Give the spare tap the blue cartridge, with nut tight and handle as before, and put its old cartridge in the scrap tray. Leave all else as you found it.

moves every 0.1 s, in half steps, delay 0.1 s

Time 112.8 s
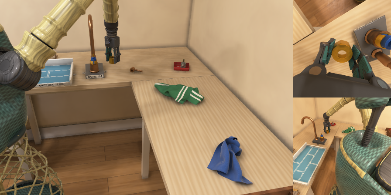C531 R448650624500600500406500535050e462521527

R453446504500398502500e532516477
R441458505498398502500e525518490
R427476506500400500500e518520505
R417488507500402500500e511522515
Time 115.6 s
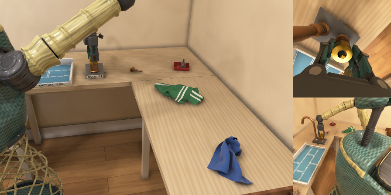C531 R418654626500600500555500417050e476546534

R498498500500498500500
hold
hold
R500502500
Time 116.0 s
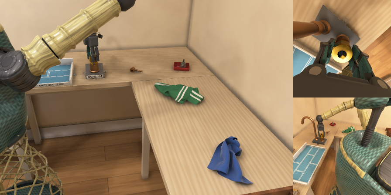C531 R418653626500600500557500418050e476546534

R500506500
R500508500
R498506500500508500500
R498502500500546500500e490488503
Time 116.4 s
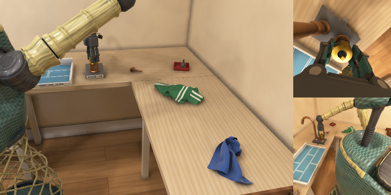C531 R418655626500600500556500417051e476546534

R498502500500586498500
R498502500500604498500e471464508
R498502500500608498500
R498502500500608498500e461458509
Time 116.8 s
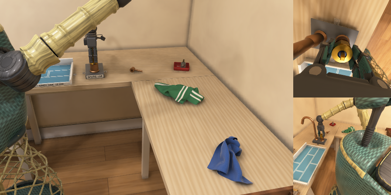C531 R418655626500600500497500400050e471539535

R498502500500608498500
R498502500500612498500e451454512
R498502500498614498500
R500502500498612498500
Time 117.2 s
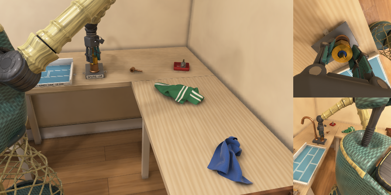C531 R418655626499600500424500435050e461530537

R500502500498612498500e435454515
R500502500498612498500
R500502500498612498500e428456518
R500502500498614498500
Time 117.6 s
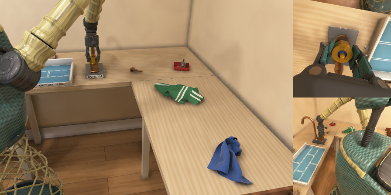C531 R418655626500600501401499514050e447519539

R500502500498614498500
R500502498498614498500e416466519
R500502498498614498500
R500502498498612500500
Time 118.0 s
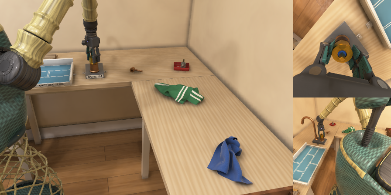C531 R418655626500600501447499585050e429511543

R500502498498612500500
R500502496498612498500e410484521
R500502496498612498500
R500502496498612498500
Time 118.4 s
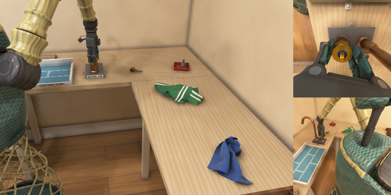C531 R418655626499600501529499596050e411507546

R500502496498612498500
R500502496498578500500e436502517
R500502496498534500500
hold
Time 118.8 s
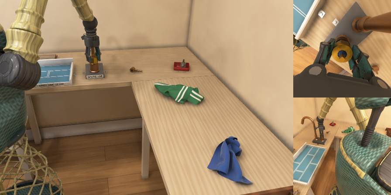C531 R418656626500600501581499559050e398507549

hold
R500502496498498500516
hold
hold
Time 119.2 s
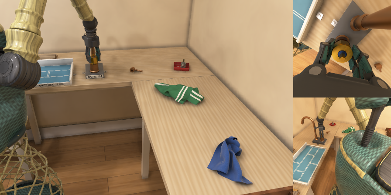C531 R418656625500600501583500556055e397507550

hold
R498500500498486500500
R498500500498442500500e547500492
R500500500500404500500
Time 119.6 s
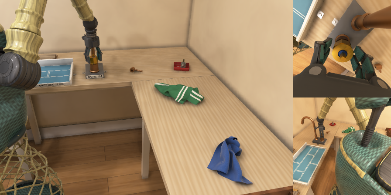C531 R418656625500600500576500565067e401507549

R502500500500390500500
R500500500500388500500e592512480
R496498502500386502500
R500498500500386502500
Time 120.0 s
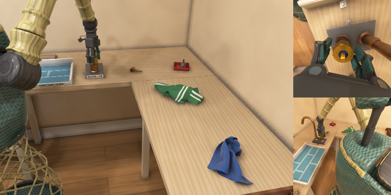C531 R418656625501600500515500599067e415508546

R502500500500388500500
R498500500500388500500e588532483
R498500502500388500500
R500500500500390500500
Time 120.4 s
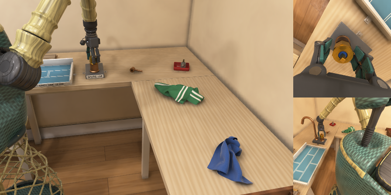C531 R418655625500600500434500575067e434513542

R500500500498388502500e582544485
R498500500498388502500
R500500502500388500500e573550486
R500500500500388500500
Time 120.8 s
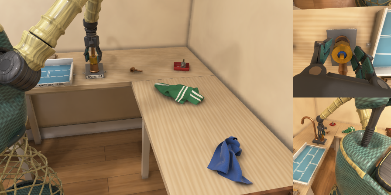C531 R418655625500600500400500500067e451522539

R498500500500386502500
R498498502500388502500e555548491
R498500502500388500500
R500500500500392500500e545546492
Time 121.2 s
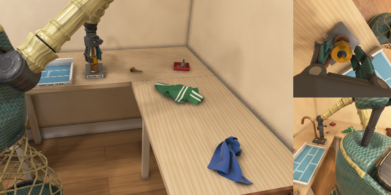C531 R418655626500600500442500418067e467535536

R498500500500392502500
R500500500500392502500
R500500500500392500500e531540495
R498498502500398500460
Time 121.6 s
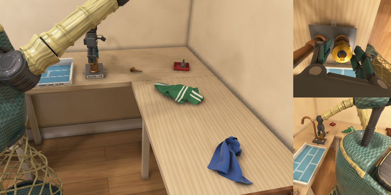C531 R418655626500600500511500401067e473542535

R498500500500434500460
R498500500500476500460
R498500500500496500460
R498500500500506500490
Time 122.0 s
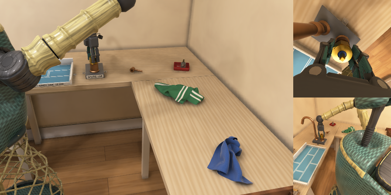C531 R418655626501600500557500418050e477547534

R498500500500542500490e496492500
R498500500500584500490
R498500500500606500500
R498502500500608500500e470462503
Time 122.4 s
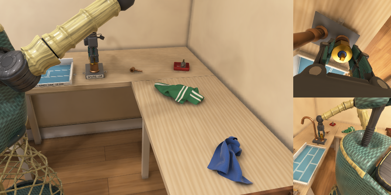C531 R418655626500600500529500404050e475544534

R498502500500606500500
R498502500500608498500e463460507
R498502500500610498500
R498502500500612498500
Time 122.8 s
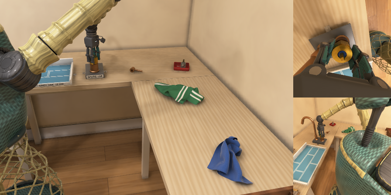C531 R418655626500600500441500419050e465533536

R498502500500612498500e443452513
R498502500500614498500
R498502502500612498500e432452516
R498502502498614498500
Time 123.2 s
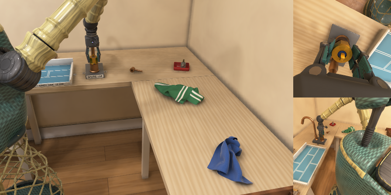C531 R418655626499600500402499480050e456525537

R498502502498612498500e422456520
R500502502498614498500
R500502500498612498500
R500502500498614498500e410468521
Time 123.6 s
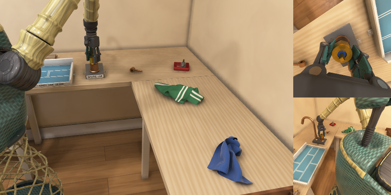C531 R418655626499600500421499561050e440516541

R500502500498612498500
R500502500498612498500e408478524
R500502500498614498500
R500502500498614498500
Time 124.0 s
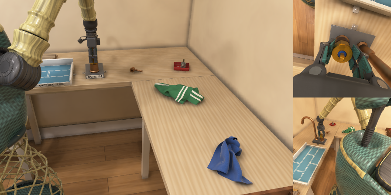C531 R418655626499600501505499600050e417508545

R500502500498614498500e408494524
R500502500496612500500
R500502500498582500500
R500502500498538500500
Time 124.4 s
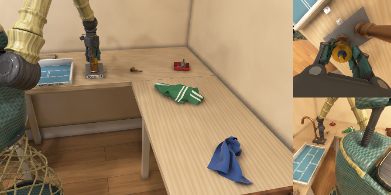C531 R418656626500600501577499563050e400507549

hold
hold
R500502498498498500515
hold
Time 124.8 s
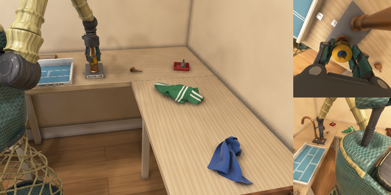C531 R418656626500600501583500556050e398507549

hold
hold
R498500500500488500500
R498500500500448500500
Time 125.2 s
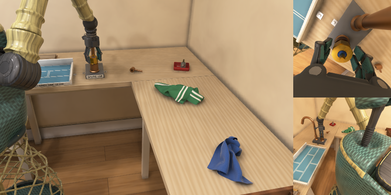C531 R418656626500600500582500558066e399507550

R500500500500408500500e574502484
R502500500500388500500
R502500500498386500500e592512482
R500500500498388500500
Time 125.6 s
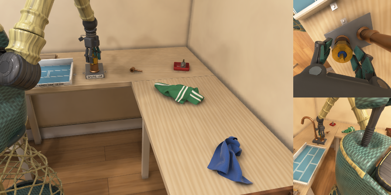C531 R418656626500600500537500593066e411508547

R498498500500388502500
R498500500500388502500e590526481
R500500500500388500500
R500500500500390500500e584536481
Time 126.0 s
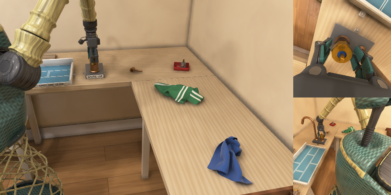C531 R418656626500600500453500588066e431512543

R498500500500388500500
R500500500500388502500
R500500500500388502500e577546486
R500500500500388500500
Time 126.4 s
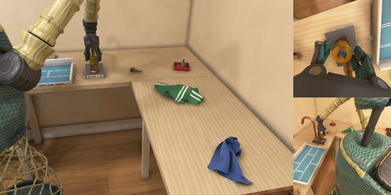C531 R418655626500600500403500523066e448520539

R500500500500388500500e565550487
R498500500500388500500
R500500500500388500500e553550490
R500500500500390500500
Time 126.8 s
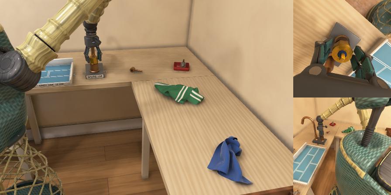C531 R418655626500600500418500442066e462531537

R498500500498392502500e543546494
R498500500498392502500
R500500500500394500500e535542493
R500500500502394500500
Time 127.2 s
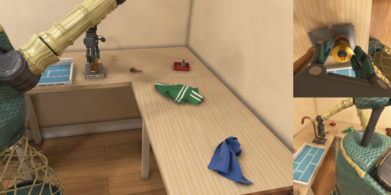C531 R418655626500600499488499401066e472541535

R500500500500394502460e529538494
R498500500500428500460
R498500500500474500460
R498500500500496500490
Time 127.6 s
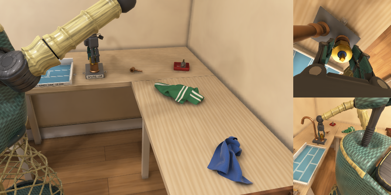C531 R418655626500600500557500418051e477548534

R498500500500502500490
R498500500500536500490e494492501
R498500500500580500500
R498500500500604500500e473466506
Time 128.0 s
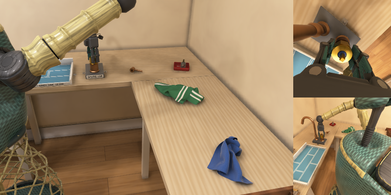C531 R418655626500600500548500412051e477547534

R498500500500608500500
R498500500500606500500e465460507
R498500500500606498500
R498500500498610498500e457458510
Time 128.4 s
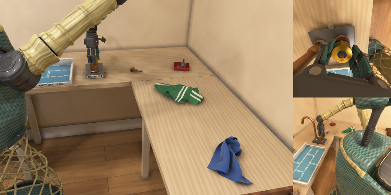C531 R418655626500600500461500408051e468536535

R498502502498612498500
R498502502500612498500e449454512
R498502502500614498500
R498502502500614498500
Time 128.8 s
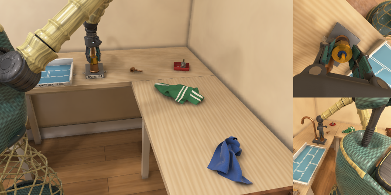C531 R418655626500600500409500458050e461529537

R498502502500612498500e429452514
R498502502500612498500
R500502502500612498500e420456519
R500502502498614498500
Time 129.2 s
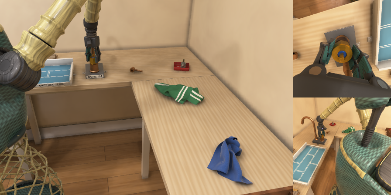C531 R418656626499600500414499551050e442517540

R500502502498614498500e412464521
R500502502498612498500
R500502502498612498500e406474522
R500502500498614498500
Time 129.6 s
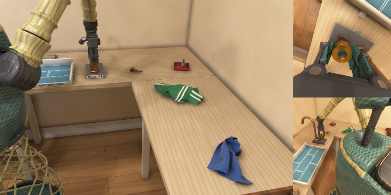C531 R418656626499600501482499598050e424510544

R500502500498612498500e406486522
R500502500496612498500
R500502500496612498500e408496524
R500502500498586500500
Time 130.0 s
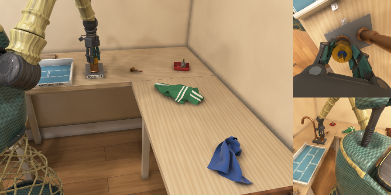C531 R418656626500600501563499578050e404507548

R500502500498542500500
hold
hold
R500502500500498500515
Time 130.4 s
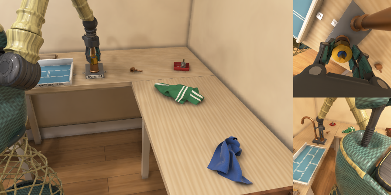C531 R418656626500600500583500556050e400507550

hold
hold
hold
R498498500500492500500
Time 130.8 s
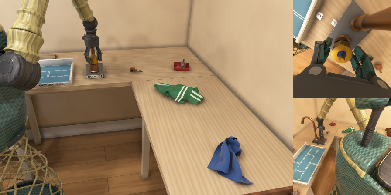C531 R418656626500600500582500557066e400507550

R498498500500452500500
R500500500498410500500
R502502498498390500500e590508481
R502500500500386502500
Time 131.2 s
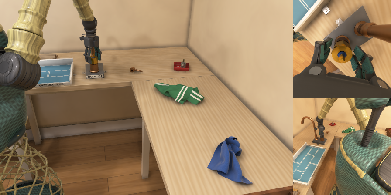C531 R417656626500600500558500581066e407508548

R500498500500386502500
R498498500500386500500
R498500500500388500500e588526481
R500500500500390502500
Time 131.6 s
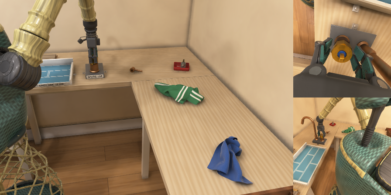C531 R418656626500600500465500594066e431512543

R502500500500388502500
R500500500500388500500e582540485
R496500500500388500500
R498500500500388500500
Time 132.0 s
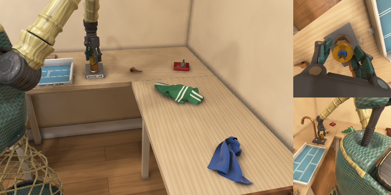C531 R418656626500600500407500536066e449521539

R500502500500388502500e569550486
R500500500500388502500
R500500500500386500500e561552487
R498500500500388500500
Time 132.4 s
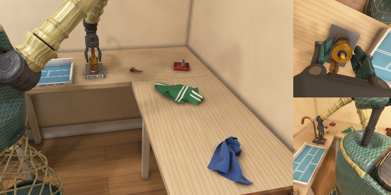C531 R418656626500600500407500463066e460529537

R498500500500390500500e547548492
R500500500500392500500
R500500498500392502500e539544493
R498498500500392502500
